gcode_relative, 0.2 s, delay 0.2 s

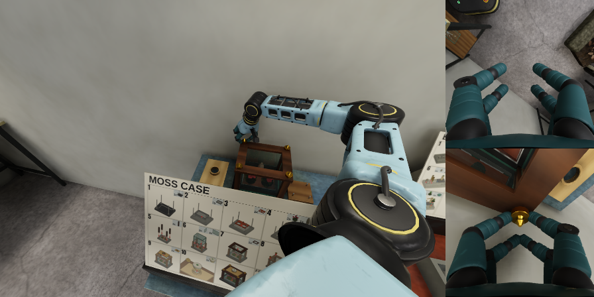R 513 -490 206, 32 -13 -94, 38 93 0, 18, tips 19 -17 130, 19 18 131, -19 5 127, -19 -5 127. L 444 393 297, 0 0 -100, 10 100 0, 36, tips 19 26 131, 19 -26 131, -19 -26 131, -19 26 131. Base. Head -39 44. Camera 118 -52 699, 56 -45 -70, -62 -78 0

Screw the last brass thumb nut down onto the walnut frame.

T1 G91 G1 X-5.0 Y-2.4 Z0.0 A-0.2 B0.1 C-21.3 S3.6
